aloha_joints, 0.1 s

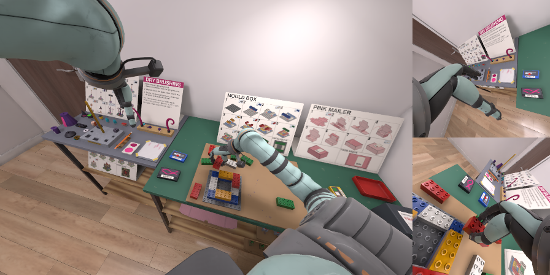R joints 6 48 4 121 86 -90 16, 412 -316 92, 1 -1 -100, 83 56 0, 27, tips 13 18 105, 18 58 105, 3 58 105. L joints 133 37 -92 94 119 -91 112, 475 -44 397, 0 0 -100, -100 0 0, 81, tips 13 10 103, 18 -89 104, 3 -90 105. Torso joints 262. Base. Camera 122 -47 596, 61 -41 -67, -52 -85 5
[2.322, 0.654, -1.597, 1.646, 2.077, -1.585, 1.963, 1.00, 0.013, 0.010, 0.103, 0.018, -0.089, 0.104, 0.003, -0.090, 0.105, 0.099, 0.841, 0.063, 2.110, 1.492, -1.563, 0.285, 0.34, 0.013, 0.018, 0.105, 0.018, 0.058, 0.105, 0.003, 0.058, 0.105, 0.262, 0.000, 0.000, 0.000]

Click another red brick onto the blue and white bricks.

[2.323, 0.654, -1.597, 1.646, 2.078, -1.587, 1.963, 1.00, 0.013, 0.010, 0.103, 0.018, -0.089, 0.104, 0.003, -0.090, 0.105, 0.069, 0.857, 0.034, 2.184, 1.571, -1.570, 0.209, 0.15, 0.014, 0.030, 0.103, 0.018, 0.050, 0.103, 0.003, 0.054, 0.104, 0.262, 0.000, 0.000, 0.000]
